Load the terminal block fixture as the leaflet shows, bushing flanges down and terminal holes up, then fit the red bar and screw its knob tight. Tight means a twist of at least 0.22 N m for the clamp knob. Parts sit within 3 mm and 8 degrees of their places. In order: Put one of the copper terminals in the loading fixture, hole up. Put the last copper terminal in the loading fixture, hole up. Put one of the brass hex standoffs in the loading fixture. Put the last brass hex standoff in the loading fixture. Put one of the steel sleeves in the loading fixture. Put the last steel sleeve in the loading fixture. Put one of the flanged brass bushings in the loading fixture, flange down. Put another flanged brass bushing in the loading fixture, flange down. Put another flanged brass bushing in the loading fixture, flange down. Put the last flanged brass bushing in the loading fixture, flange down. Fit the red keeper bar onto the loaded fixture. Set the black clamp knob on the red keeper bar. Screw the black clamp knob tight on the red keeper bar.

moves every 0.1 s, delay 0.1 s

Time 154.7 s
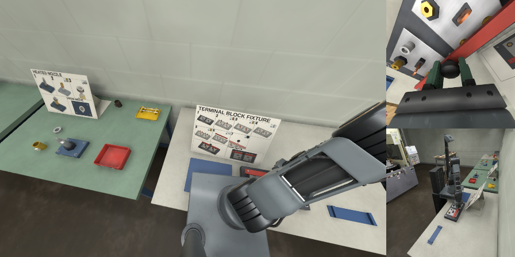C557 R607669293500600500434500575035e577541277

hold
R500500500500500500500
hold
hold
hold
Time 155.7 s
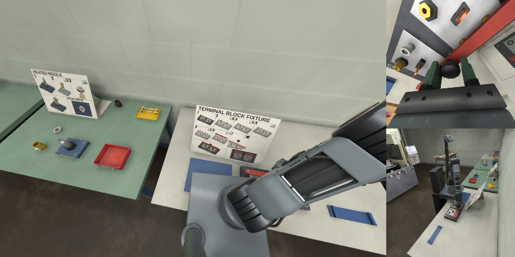C557 R607670293500600500435500576043e577541277

R501500499499473499500
R501500499499453499500
R501500500500443500500
R500500500500442501500
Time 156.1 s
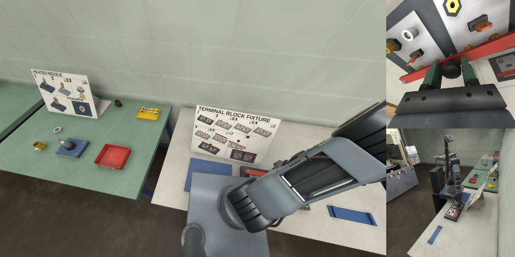C557 R607670292501600500404501527043e577541277

R500500500500441500500
R500500500500441500500
R500500500499441500500
R500500500499441500500
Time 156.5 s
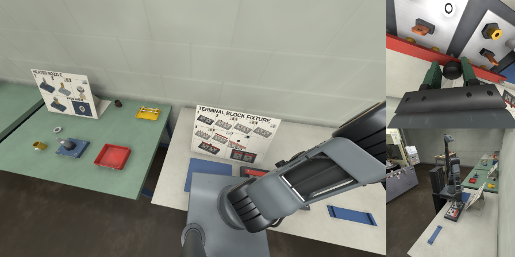C557 R607670292501600500417501444043e577541277

R500500500500441501500
R500499500500441501500
R501500500499441500500
R500500500499440500500
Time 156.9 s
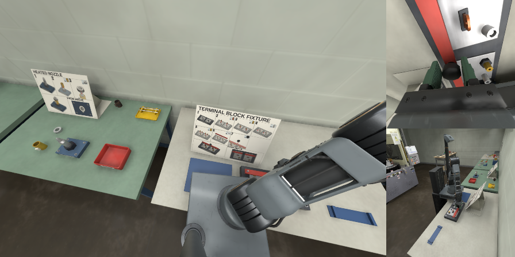C557 R607669293501600500491500400043e577541277

R500500500500441500500
R500500500500442500500
R500500500499442500500
R500500500499441501500
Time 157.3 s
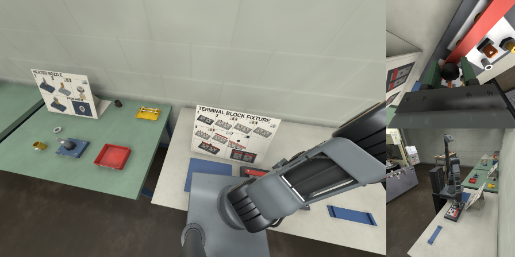C557 R607670292501600500571499429043e577541277

R500500500499441501500
R500500500500441500500
R500500500500442500500
R500500500500447500460
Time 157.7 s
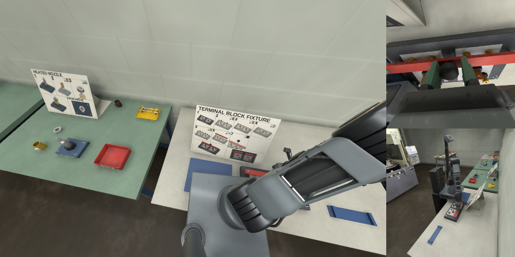C557 R607670292501600500600499508043e577541277

R500500500500468500460
R500500500500488500460
R500500500500498500460
R503499501500500500464
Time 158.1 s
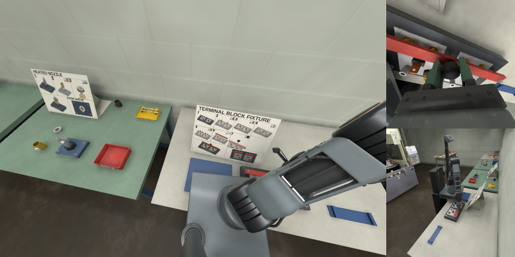C557 R606670292500600500593500537035e577541277

hold
R503500501500506499500
R503500501500528499500
R503500501500549499500
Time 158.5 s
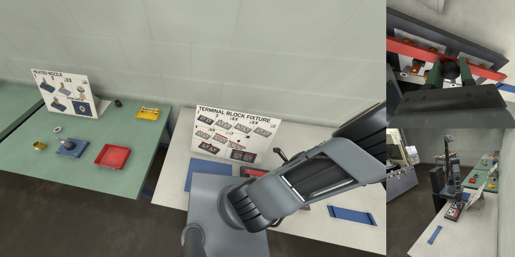C557 R606670292500600500598500521035e577541277

R503500501500558499500
R503500501500560499500
R503500501500561499500
R504500501500561499500
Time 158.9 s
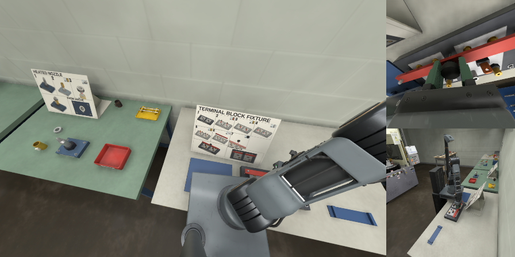C557 R606670292500600500579500439035e577541277

R504500501500560499500
R504500501500560499500
R504500501500560499500
R504500501500561498500
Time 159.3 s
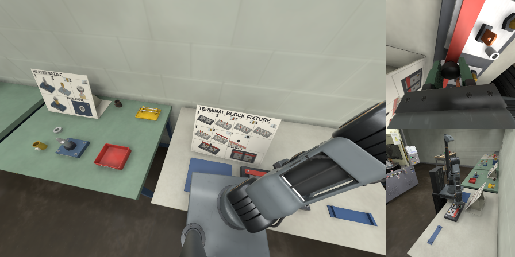C557 R606670292500600500504500400035e577541277

R504500501500561498500
R504500501500561499500
R504500501500560499500
R504500501500559499500
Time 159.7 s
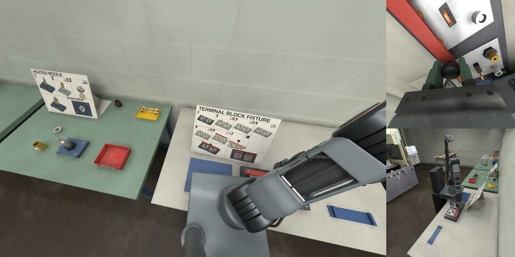C557 R606670292500600500425500434035e577541277

R504500500500553499500
R504500500500546499500
R504500500500540499500
R503500500500535499500
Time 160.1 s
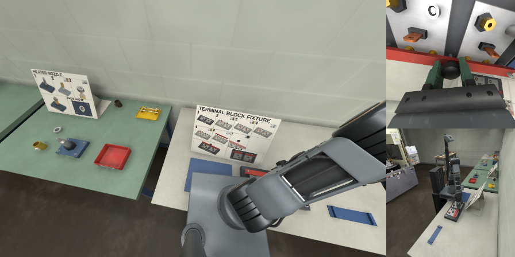C557 R606670292500600500400500496035e577541277

R503500500500530499500
R503499500500526499500
R503499500500522499500
R503499500500517499500
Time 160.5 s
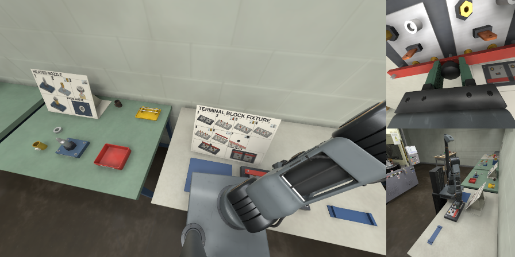C557 R606670292500600500406500533035e577541277

R503499500500510499500
hold
hold
R503499500500508499500
